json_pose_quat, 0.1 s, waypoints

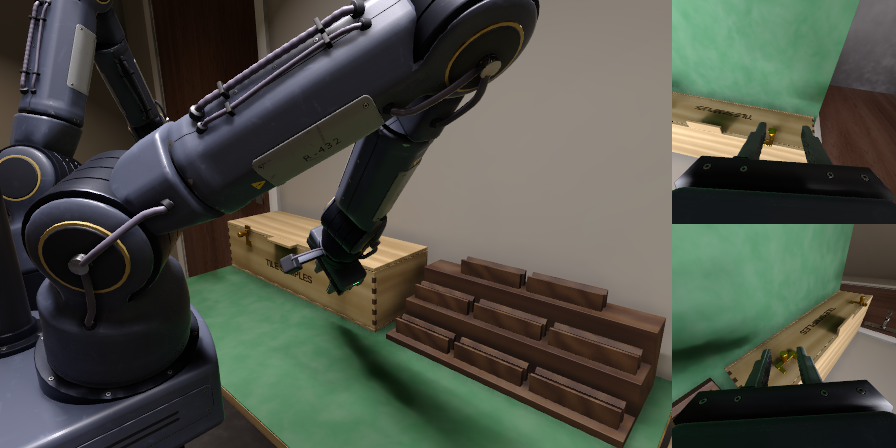R 430 -72 121, 34 66 -66, 0 71 71, 35. L 382 346 192, 35 -14 -93, 0 99 -15, 50. Base. Camera -38 -610 412, 66 71 -25, 73 -68 -3
{"right": {"position": [0.430, -0.072, 0.121], "rotation": [0.161, 0.066, 0.910, 0.377], "gripper": 0.035}, "left": {"position": [0.382, 0.346, 0.192], "rotation": [0.175, -0.013, 0.982, -0.073], "gripper": 0.050}, "base": [0.000, 0.000, 0.000]}

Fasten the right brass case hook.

{"right": {"rotation": [0.161, 0.065, 0.910, 0.376]}, "left": {"position": [0.382, 0.349, 0.193], "rotation": [0.173, -0.016, 0.981, -0.082]}, "base": [0.000, 0.000, -0.001]}
